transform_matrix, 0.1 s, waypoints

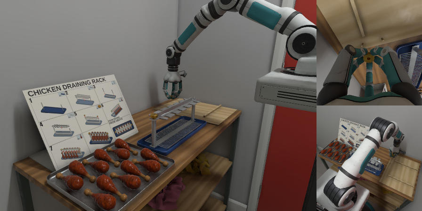R 693 -104 887, 1 0 -100, -37 93 -1, 23, tips 0 -20 146, 17 -6 146, 11 15 146, -11 16 147, -19 -6 146. Base. Camera -10 964 1234, 57 -76 -30, -80 -60 2
matrix: -0.928 -0.372 0.009 0.693 -0.372 0.928 -0.002 -0.104 -0.007 -0.006 -1.000 0.887; gripper: 0.023; thumb: 0.000 -0.020 0.146; index: 0.017 -0.006 0.146; middle: 0.011 0.015 0.146; ring: -0.011 0.016 0.147; little: -0.019 -0.006 0.146
base: 0.000 0.000 0.000

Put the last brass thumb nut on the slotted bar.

matrix: -0.825 -0.565 -0.001 0.643 -0.565 0.825 0.000 -0.086 0.001 0.001 -1.000 0.910; gripper: 0.009; thumb: 0.000 -0.008 0.140; index: 0.000 0.000 0.137; middle: 0.000 0.001 0.136; ring: -0.001 0.000 0.136; little: -0.002 -0.001 0.137
base: -0.001 0.000 0.000
